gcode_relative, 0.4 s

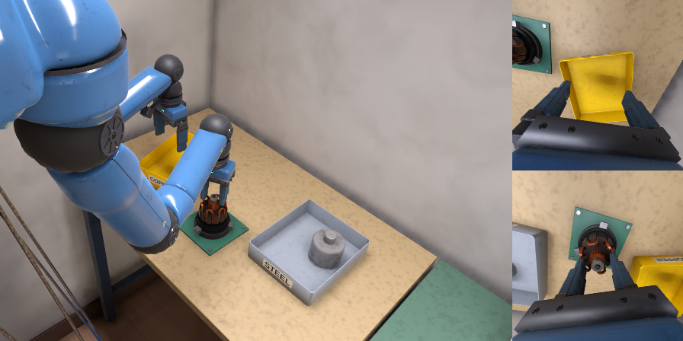R 514 1 985, 3 2 -100, -44 90 0, 44. L 544 230 1032, 0 0 -100, 0 100 0, 94. Base. Camera -97 -648 1810, 59 50 -63, 70 -71 10

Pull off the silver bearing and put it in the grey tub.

T1 G91 G1 X0.2 Y0.1 Z-0.4 A0.0 B0.0 C0.4 S4.4
